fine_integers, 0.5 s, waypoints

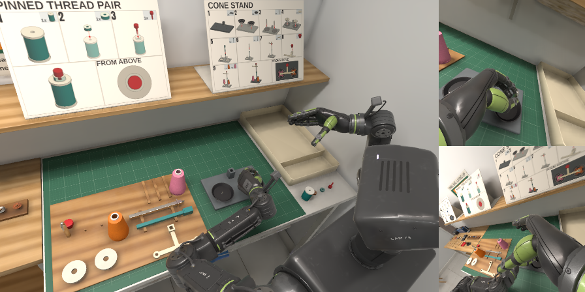R 357 -201 1183, 16 89 -42, 99 -17 0, 96, tips 15 -12 123, 21 106 124, 4 106 125, -13 107 122, -28 104 102. L 439 -168 888, 30 -79 -53, -94 -35 -1, 7, tips 15 -36 124, 23 -59 125, 3 -57 124, -10 -41 57, -22 -41 52. Base. Camera 43 415 1681, 53 -48 -70, -56 -81 14
35671,-20119,118280,-16704,-14084,-10731,9600,1496,-1202,12307,2111,10571,12422,396,10625,12529,-1254,10675,12161,-2815,10440,10220,43936,-16828,88806,19324,-13485,10710,654,1515,-3619,12383,2274,-5862,12475,284,-5683,12446,-1007,-4134,5664,-2183,-4117,5150,0,0,0

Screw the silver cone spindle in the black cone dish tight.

35753,-20142,118256,-16712,-14087,-10721,9600,1493,-1193,12310,2113,10562,12425,393,10616,12531,-1256,10666,12164,-2815,10434,10224,44047,-16914,88585,16690,-15629,9278,0,1824,-6717,10784,2070,-4412,11891,514,-3995,11562,-1027,-4352,5547,-2130,-4071,5175,-12,14,1
